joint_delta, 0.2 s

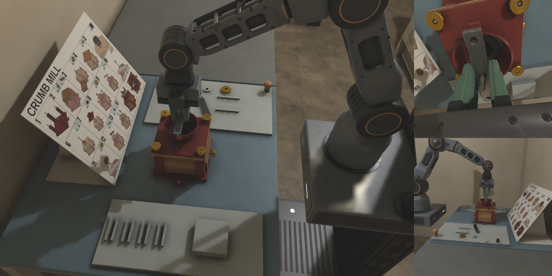R joints -6 22 96 0 62 95, 523 45 187, 0 0 -100, -100 0 0, 18. Torso joints 520. Base. Camera 398 614 782, 7 -64 -77, -99 -12 2

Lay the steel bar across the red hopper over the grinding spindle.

R500504504500493500483
